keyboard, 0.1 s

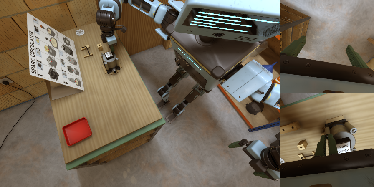R -152 692 613, 1 100 0, 41 0 -91, 8. L 421 606 2, 0 100 0, 59 0 -81, 110. Base. Camera 838, 2 91 41, 100 -3 0

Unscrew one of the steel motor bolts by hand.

R> q12 x7
